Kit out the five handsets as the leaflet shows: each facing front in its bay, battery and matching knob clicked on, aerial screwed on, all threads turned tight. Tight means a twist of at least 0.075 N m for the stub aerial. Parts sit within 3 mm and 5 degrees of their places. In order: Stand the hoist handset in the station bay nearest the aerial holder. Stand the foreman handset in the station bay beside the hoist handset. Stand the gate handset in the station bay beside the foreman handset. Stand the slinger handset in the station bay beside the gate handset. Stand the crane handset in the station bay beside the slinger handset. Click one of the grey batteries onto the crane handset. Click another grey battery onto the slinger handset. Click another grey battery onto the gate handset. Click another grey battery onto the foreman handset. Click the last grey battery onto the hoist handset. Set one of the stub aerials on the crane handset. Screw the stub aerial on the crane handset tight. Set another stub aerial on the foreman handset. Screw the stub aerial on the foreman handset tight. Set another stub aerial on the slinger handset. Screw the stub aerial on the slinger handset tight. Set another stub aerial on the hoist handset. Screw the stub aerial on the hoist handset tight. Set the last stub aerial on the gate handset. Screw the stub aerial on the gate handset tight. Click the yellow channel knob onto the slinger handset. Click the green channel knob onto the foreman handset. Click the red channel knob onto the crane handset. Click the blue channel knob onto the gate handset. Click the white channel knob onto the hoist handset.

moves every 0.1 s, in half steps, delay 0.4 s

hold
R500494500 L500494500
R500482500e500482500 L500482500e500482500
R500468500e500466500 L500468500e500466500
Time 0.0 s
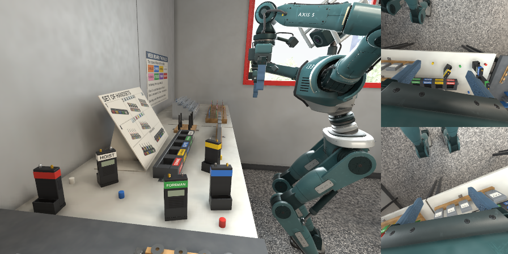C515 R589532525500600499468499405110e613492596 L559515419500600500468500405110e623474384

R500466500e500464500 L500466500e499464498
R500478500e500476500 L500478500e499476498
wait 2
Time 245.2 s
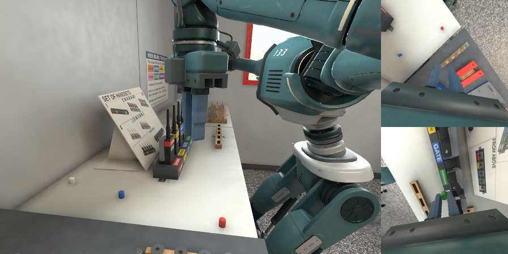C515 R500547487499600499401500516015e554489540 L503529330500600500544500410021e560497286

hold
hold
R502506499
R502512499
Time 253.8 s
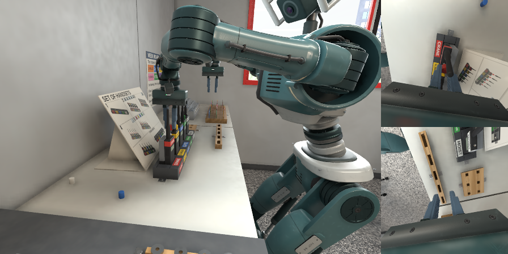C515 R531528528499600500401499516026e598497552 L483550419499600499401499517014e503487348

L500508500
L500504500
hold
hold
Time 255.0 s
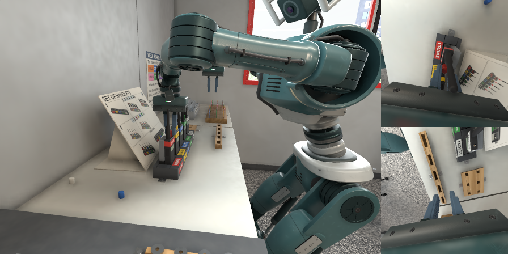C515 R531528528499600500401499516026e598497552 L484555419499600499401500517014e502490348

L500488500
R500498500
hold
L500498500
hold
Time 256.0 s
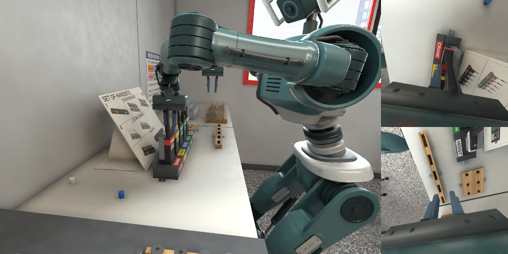C515 R531528528499600500401499516026e598497552 L484554419500600499401500517014e502490348

L500496500
L500474500e503480501
L499446498
L497416493
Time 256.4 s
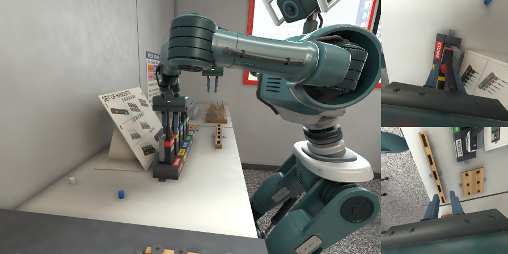C515 R531528528499600500401499516026e598497552 L484555419500600499401500517026e502491348

L494400487
L492402477
L488416464498500501504e518458476
L483448449
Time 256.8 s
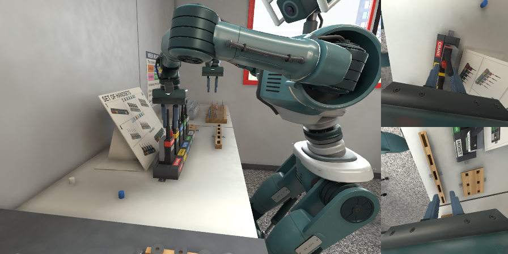C515 R531528528499600500401499516026e598497552 L484547419500600499401500517026e503487348

L478486438500498500500
L471532428
L464564424500498500500
L466584428e511540448
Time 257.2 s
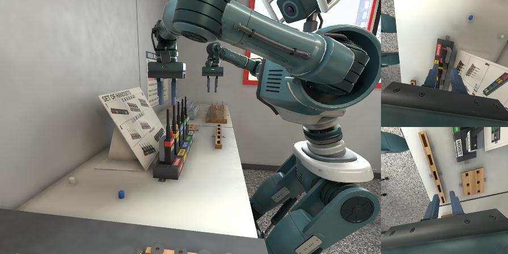C515 R531528528499600500401499516026e598497552 L481527413499600499401500517030e506478344

L467592434500498500500e512540455
L465596439e507544468
L463598444e506546475
L461600450e502546486
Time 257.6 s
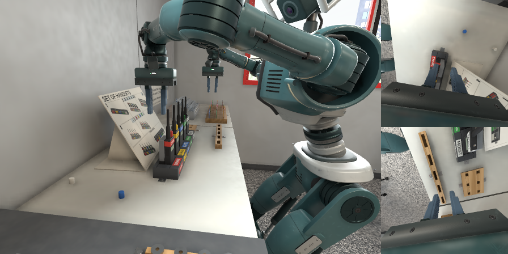C515 R531528528499600500401499516026e598497552 L475535397500600499401500515030e509482332

L459600455501498502500e499546494
L454598462e494546505
L451590470e489544518
L457568483500500500500e486536526
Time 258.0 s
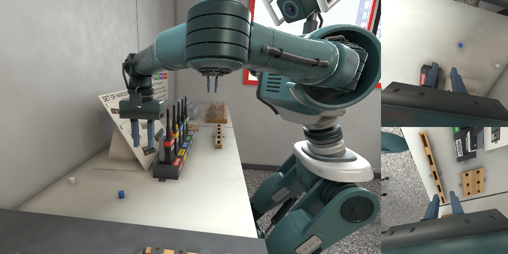C515 R531528528499600500401499516026e598497552 L467557383500600499401501515030e510492324

L464542495e489522525
L478518499
L494506501
hold
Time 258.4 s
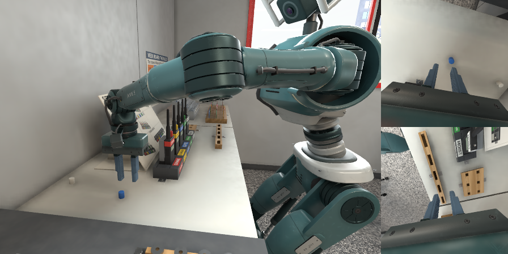C515 R531529528499600500401499516026e598498552 L457578375500600499401501514030e509502325

hold
hold
hold
L500522500
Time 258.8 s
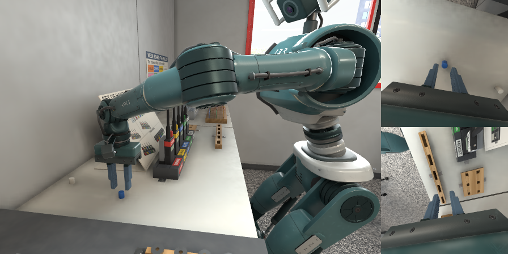C515 R531528528499600500401499516026e598497552 L453582375500600499401500514030e508505329

L500540500500498500470
L500530500
hold
L500500500
hold
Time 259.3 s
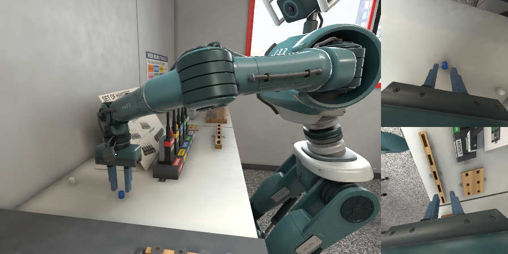C515 R531528528499600500401499516026e598497552 L453585375500600499401500514030e508506329

hold
hold
hold
L501480511
L502458523
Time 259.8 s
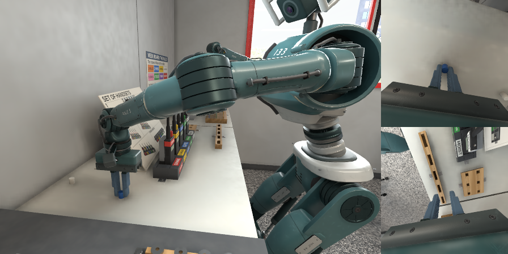C515 R531528528499600500401499516026e598497552 L453587375500600499401500513014e508508330

L509438547
L513426571500502500500
L516418587e482460542
L518416591e483454550
L517416594
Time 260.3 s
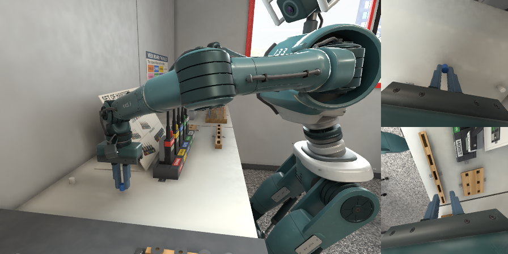C515 R531528528499600500401499516026e598497552 L454581378500600499401500513014e507506330

L517418594
L518416595500502500500
L521418596
L521420596e497458583
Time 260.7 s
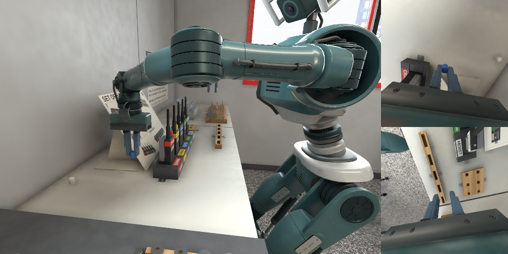C515 R531529528499600500401499516026e598497552 L457563398499600499401499514014e504497339

L521422596e502458590
L522424598500502500500e510464592
L525428601e518468600
L529432604e527472605
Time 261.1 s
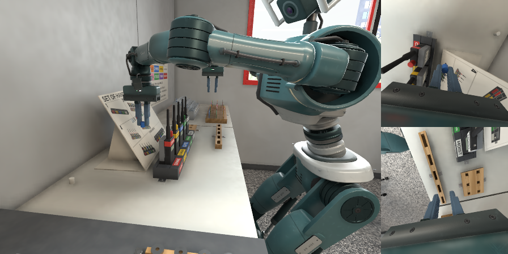C515 R531528528499600500401499516026e598497552 L461544419499600499401500515014e501490354

L535442603500502500500e536478609
L540468596e538490599
L545498583e532502573
L549540559
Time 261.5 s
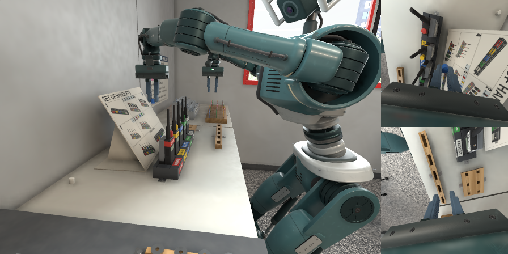C515 R531528528499600500401500516026e598497552 L467527441499600499401500515014e504481375

L554576535
L551596516
L546598503e481536478
L537582498
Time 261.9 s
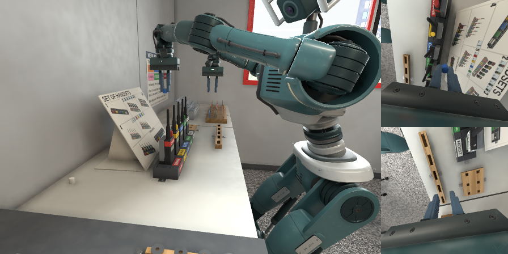C515 R531528528499600500401499516026e598497552 L476523461499600499401499516014e512479396

L525560497
L513532499
hold
hold
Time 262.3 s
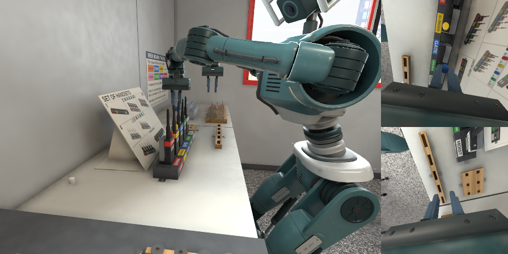C515 R531528528499600500401499516026e598497552 L486544464499600498401499516014e509486394

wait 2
L502506499
L504512498
L502516499
L500516500
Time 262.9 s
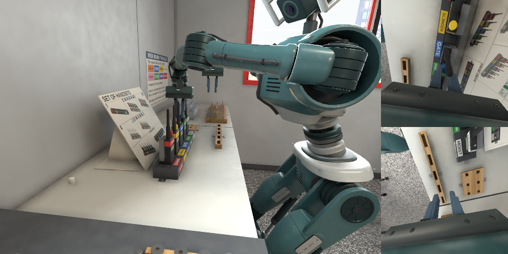C515 R531528528499600500401499516026e598497552 L489550464499600499401499516014e507490392

L501516502
L501512502
L500508500
hold
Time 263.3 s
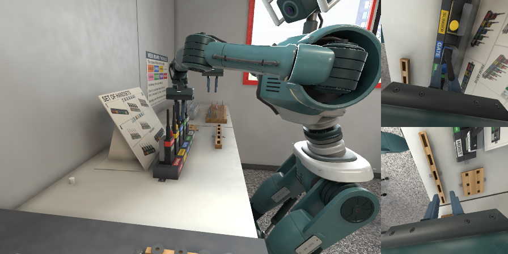C515 R531528528499600500401499516026e598497552 L489552464499600498401499516014e507491392

hold
hold
L500506500
L500512500
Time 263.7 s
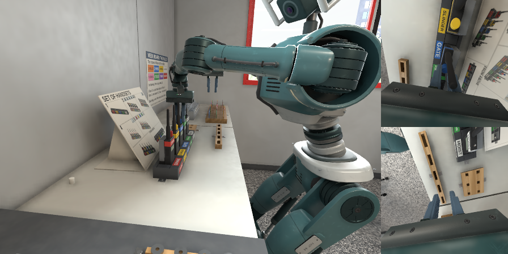C515 R531528528499600500401499516026e598497552 L489554464499600499401499516014e507493392

L500516500
L500520500
L500520500
hold
L499504498
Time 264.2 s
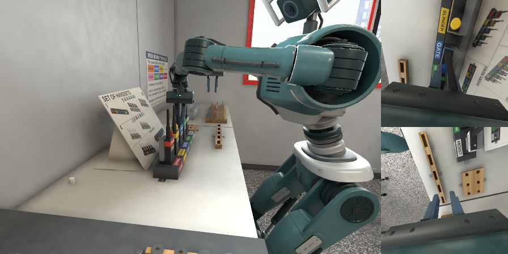C515 R531528528499600500401499516026e598497552 L489555464499600499401499516014e507493392

L499492498
L500490500
hold
hold
L500496500
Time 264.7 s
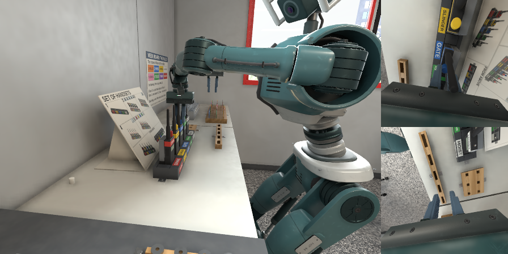C515 R531528528499600500401499516026e598497552 L489555464499600499401499516014e507493392

L500498500
L500502500
L500506500500500500512
L500506500
hold
